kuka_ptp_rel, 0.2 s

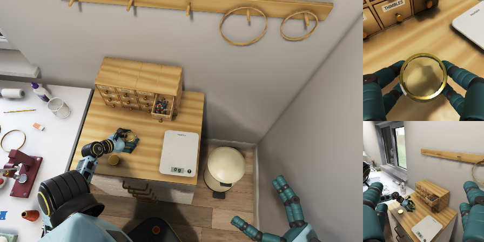R joints 38 31 -7 117 114 -75 57, 411 -67 575, -1 100 -7, 100 1 4, 112, tips 19 -66 131, 19 66 131, -19 66 131, -19 -66 131. L joints -32 -3 44 105 -122 47 -147, 312 469 48, 73 7 -68, 9 -100 0, 43, tips 19 29 130, 19 -30 131, -19 -34 131, -19 33 131. Torso joints 834. Camera 233 -17 1136, 27 34 -90, 78 -62 0

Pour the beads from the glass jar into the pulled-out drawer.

R: PTP_REL {A1 0.00, A2 0.01, A3 0.01, A4 0.05, A5 -0.01, A6 0.02, A7 0.04}
L: PTP_REL {A1 0.09, A2 0.21, A3 -0.02, A4 -0.84, A5 0.61, A6 -0.37, A7 -0.73}
L: GRIP(28.6)
